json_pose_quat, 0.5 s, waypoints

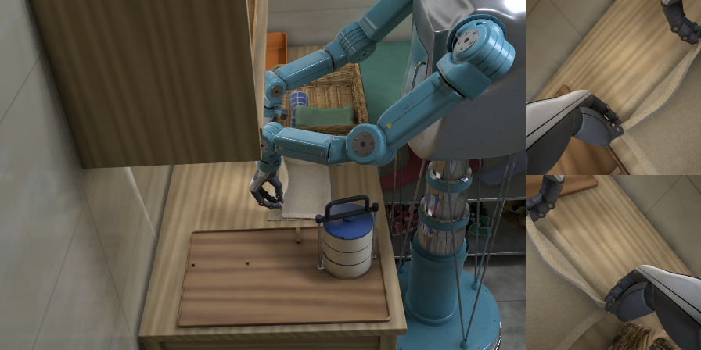R 477 -124 57, -50 -5 -86, 86 8 -50, 0, tips 15 47 122, 21 57 125, 4 55 124. L 477 97 56, -50 5 -86, -86 9 50, 0, tips 18 -44 122, 22 -57 126, 4 -51 123. Base. Camera 410 1417 1221, 6 -78 -63, -100 -2 -7
{"right": {"position": [0.477, -0.124, 0.057], "rotation": [0.176, -0.649, -0.715, 0.192], "gripper": 0.000, "thumb": [0.015, 0.047, 0.122], "index": [0.021, 0.057, 0.125], "middle": [0.004, 0.055, 0.124]}, "left": {"position": [0.477, 0.097, 0.056], "rotation": [0.174, 0.646, -0.718, -0.193], "gripper": 0.000, "thumb": [0.018, -0.044, 0.122], "index": [0.022, -0.057, 0.126], "middle": [0.004, -0.051, 0.123]}, "base": [0.000, 0.000, 0.000]}

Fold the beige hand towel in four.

{"right": {"position": [0.486, -0.124, 0.036], "rotation": [0.174, -0.649, -0.715, 0.191], "thumb": [0.020, 0.075, 0.105], "index": [0.020, 0.032, 0.113], "middle": [0.005, 0.046, 0.119]}, "left": {"position": [0.486, 0.098, 0.036], "rotation": [0.172, 0.647, -0.718, -0.192], "thumb": [0.020, -0.075, 0.105], "index": [0.019, -0.031, 0.113], "middle": [0.005, -0.045, 0.119]}}
